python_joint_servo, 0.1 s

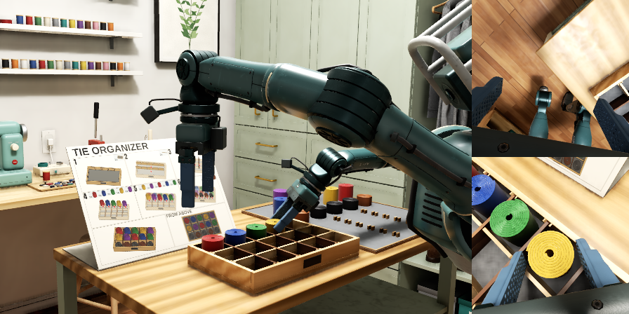R joints 65 79 -68 132 -121 59 41, 454 -270 64, 62 18 -76, 29 -96 1, 61. L joints 125 27 -112 69 -60 97 -142, 533 183 241, 0 0 -100, 0 -100 0, 110. Torso joints 271. Base. Camera 289 1025 443, 21 -97 -16, -98 -21 2
right.servo_j([1.128, 1.384, -1.183, 2.295, -2.107, 1.027, 0.721])
right.gripper.move(0.061)
left.servo_j([2.179, 0.465, -1.952, 1.200, -1.043, 1.692, -2.477])
left.gripper.move(0.110)
torso.move(0.271)
base.move(0.000, 0.000, 0.000)

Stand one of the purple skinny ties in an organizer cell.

right.servo_j([1.139, 1.384, -1.173, 2.297, -2.088, 1.040, 0.714])
